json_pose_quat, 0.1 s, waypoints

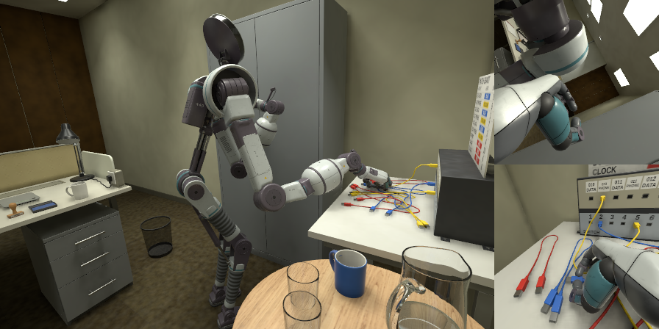R 732 -420 782, 49 30 -82, 54 -84 1, 0, tips 25 43 133, 28 72 136, 9 54 91. L 314 237 1276, 17 97 18, 98 -18 1, 7, tips 24 -39 133, 26 -78 136, 9 -54 93. Base. Camera -336 -1247 1251, 38 89 -24, 91 -40 -7
{"right": {"position": [0.732, -0.420, 0.782], "rotation": [0.079, -0.915, -0.269, -0.291], "gripper": 0.000, "thumb": [0.025, 0.043, 0.133], "index": [0.028, 0.072, 0.136], "middle": [0.009, 0.054, 0.091]}, "left": {"position": [0.314, 0.237, 1.276], "rotation": [0.490, -0.488, -0.415, -0.592], "gripper": 0.007, "thumb": [0.024, -0.039, 0.133], "index": [0.026, -0.078, 0.136], "middle": [0.009, -0.054, 0.093]}, "base": [0.000, 0.000, 0.000]}

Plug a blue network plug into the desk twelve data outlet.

{"right": {"position": [0.721, -0.416, 0.783], "thumb": [0.027, 0.060, 0.124], "index": [0.031, 0.056, 0.126], "middle": [0.009, 0.054, 0.088]}, "left": {"position": [0.315, 0.237, 1.276], "index": [0.026, -0.077, 0.135], "middle": [0.009, -0.054, 0.092]}, "base": [0.001, 0.000, 0.000]}
